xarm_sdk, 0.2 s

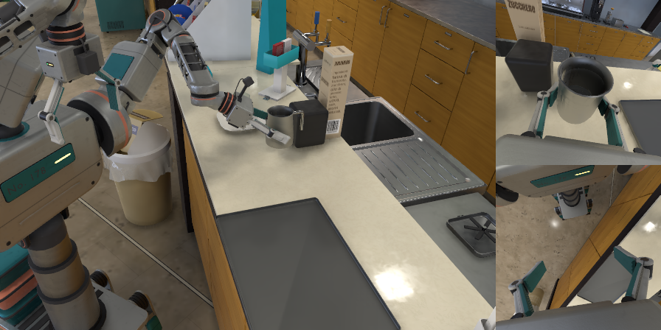R 343 7 346, 0 0 -100, 0 100 0, 144. L 553 522 125, 75 44 -49, 52 -85 3, 79. Camera 987 -488 785, -39 71 -59, 87 48 1
right.set_servo_cartesian([343.0, 7.3, 346.3, 179.9, 0.1, 179.9])
right.set_gripper_position(849)
left.set_servo_cartesian([552.9, 521.9, 124.9, 176.6, -60.5, 34.3])
left.set_gripper_position(468)

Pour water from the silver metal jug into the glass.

right.set_servo_cartesian([342.9, 7.0, 346.3, 179.8, 0.0, 179.9])
left.set_servo_cartesian([614.1, 518.9, 105.5, 180.2, -60.0, 30.0])
left.set_gripper_position(412)
